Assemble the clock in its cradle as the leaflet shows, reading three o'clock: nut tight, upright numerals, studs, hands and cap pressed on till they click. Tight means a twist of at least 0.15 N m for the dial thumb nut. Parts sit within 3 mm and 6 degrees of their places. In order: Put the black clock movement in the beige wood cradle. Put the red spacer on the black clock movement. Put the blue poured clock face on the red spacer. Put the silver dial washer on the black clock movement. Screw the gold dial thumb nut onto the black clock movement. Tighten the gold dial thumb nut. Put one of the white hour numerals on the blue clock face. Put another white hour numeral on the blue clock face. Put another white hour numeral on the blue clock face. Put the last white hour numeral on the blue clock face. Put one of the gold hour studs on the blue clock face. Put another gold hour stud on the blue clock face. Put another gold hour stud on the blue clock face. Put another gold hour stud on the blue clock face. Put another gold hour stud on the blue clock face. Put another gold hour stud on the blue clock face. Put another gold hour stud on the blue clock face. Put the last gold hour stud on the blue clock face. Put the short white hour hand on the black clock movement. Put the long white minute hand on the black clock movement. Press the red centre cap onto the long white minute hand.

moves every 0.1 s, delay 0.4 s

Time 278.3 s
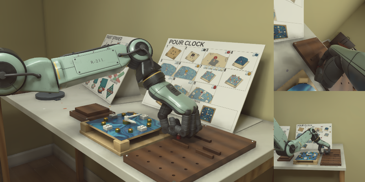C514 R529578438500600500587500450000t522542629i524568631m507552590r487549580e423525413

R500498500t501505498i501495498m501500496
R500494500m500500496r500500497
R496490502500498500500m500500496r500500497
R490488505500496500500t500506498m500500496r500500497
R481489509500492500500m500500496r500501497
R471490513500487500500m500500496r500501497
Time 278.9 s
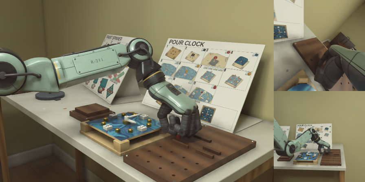C514 R529577438500600500587500450000t523541629i525567631m508552584r487549575e423525413

R466491516500483500500
R466491516500482500500m500501497r500501497
R468492515500482501500
R468493515500481501500
R467493516500481501500m500501499r500501499
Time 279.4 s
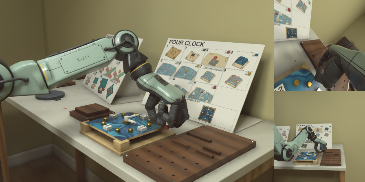C514 R517571444501600500595499468000t522542629i525568631m508552578r487550570e412531410

R465492517501483501500
R469493515501486501500
R477496511500491501500
R487499507500495501500
hold
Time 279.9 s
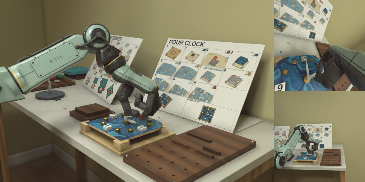C514 R499566452501600500600499501000t522542629i525568631m508554576r487551568e399537405

hold
R500500500
hold
R499502500
R500505501
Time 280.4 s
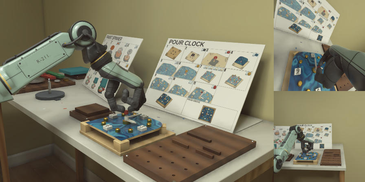C514 R492565456500600500599500510000t522542629i525568631m508554576r487551568e395538404

R500505501
hold
hold
hold
R501501499
hold
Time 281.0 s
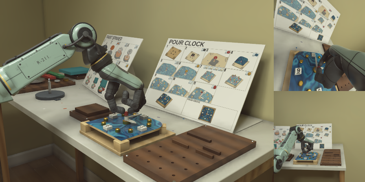C514 R492566456500600500599500510000t522542629i525568631m508554576r487551568e395538404

R501501500
R500501501
hold
R499499501
R498499501
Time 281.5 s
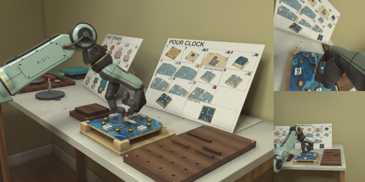C514 R492567456500600500599500510000t522542629i525568631m508554576r487551568e395538404

hold
R498500500
hold
R499500499
hold
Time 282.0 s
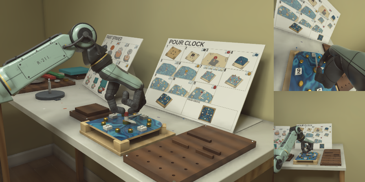C514 R492567456500600500599500510000t522542629i525568631m508554576r487551568e395538404

R500501499
hold
R501500499
R500500500
hold
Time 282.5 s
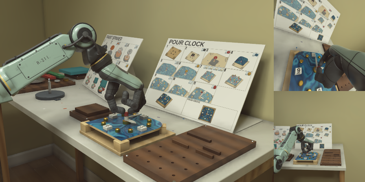C514 R492567456500600500599500510000t522543629i525568631m508554576r487551568e394538404

Rt501503498m500500501
Rt501502499i501496498m500499503r500499502
Rt500502499m500499504r500499503
Rm500499504r500499504
Rt500503498m500500503
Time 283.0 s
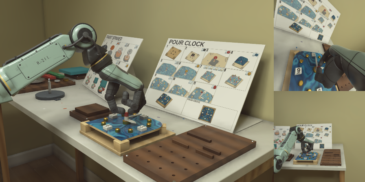C514 R492567456500600500599500510000t522542629i525568631m508554576r487551568e395538404

R500501500t501505497i501494496m500500501r499500500
R500502500t501506497i501493496m500501498r500501498
R499503500m500500497r500501497
R499505500t501507497m500500497r500501497
R499508500t501508497i501492496m500501497
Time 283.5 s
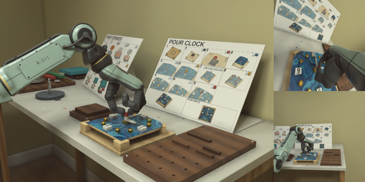C514 R492567456500600500599500510000t522542629i525568631m508553581r486550572e395538404

R499510500t501510496i501490495m500501498
R499510500i502489495
R499512500t502512495i502488494
R499511500t502513494i503487493
R499510500
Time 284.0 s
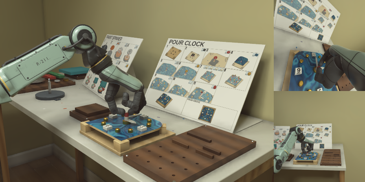C514 R492567456500600501599499510000t522542628i524568630m508554576r486552568e394538404

R499506500i502487494
R499503501
R499500501
R499499500
R499499500
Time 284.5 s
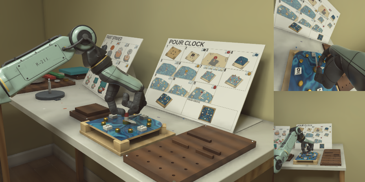C514 R492568456500600501599500510000t522542628i527568630m508554576r486552568e394538404

R499499500
hold
R499499500
Rt501510495i502490494
Rt501503498i501496498
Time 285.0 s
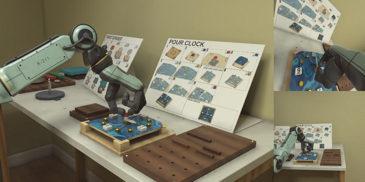C514 R492567456500600500599500510000t522542629i524568631m508554576r486552568e395538404

Rt500499500i500501500
hold
Rt500498500i500501500
Rt500498500i500501500
Rt500496500i499503500
Rt500494500i499508499m500499504r500499503
Rt500492500i499510499m500500507r500498507
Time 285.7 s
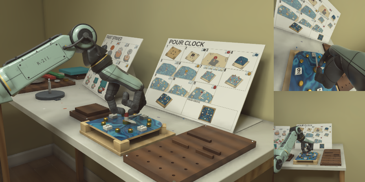C514 R492567456500600500599500510002t522541629i524569632m508554576r486552568e394538404

Rt500490500i499511499m500500507r500497508
Rt500490500i499510500m500500507r500498507
Rt500489502i499510500m500499506r500499505
Rt498491507i498510505m500499505
Rt498495505
Rt499498502i499503503
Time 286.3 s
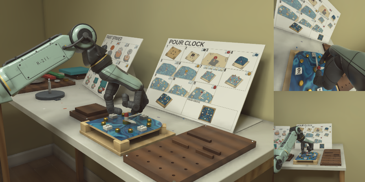C514 R492567456500600500599500510018t522530629i523581630m508554583r486549575e394538404

Rt499499500
R500499500
R500495500t501500500
R500488500
R499478498
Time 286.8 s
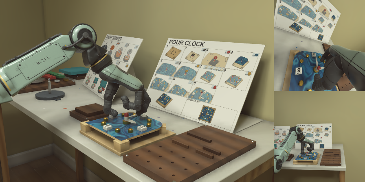C514 R492567456500600500599500510034t520520634i521593635m508552589r486548579e394538404

R497469496
R493466488
R487468479
R481472469
R476476462
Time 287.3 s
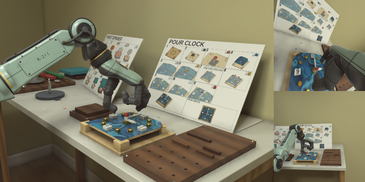C514 R491560455500600500599500510034t521520634i521593635m508552589r486548579e396538405

R475479460
R477482462
R482486471
R488491481
R494496491
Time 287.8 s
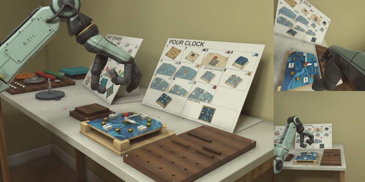C514 R483545443501600501599499510034t521520634i521593635m508552589r486548579e393539401

hold
hold
hold
hold
hold
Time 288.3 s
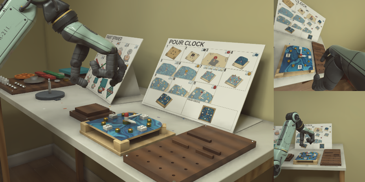C514 R475538429500600501599500510034t521520634i521593635m508552589r486548579e388540396

hold
hold
hold
hold
hold
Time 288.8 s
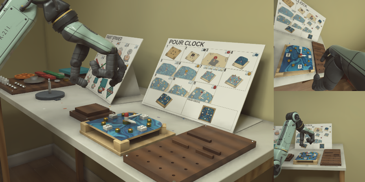C514 R475538429500600500599500510034t521520634i521593635m508552589r486548579e389540397

hold
hold
hold
hold
hold
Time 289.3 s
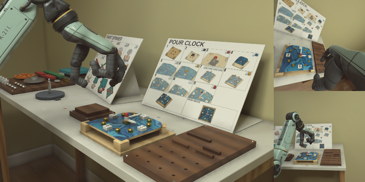C514 R475538429500600500599500510034t521520634i521593635m508552589r486548579e389540397

done
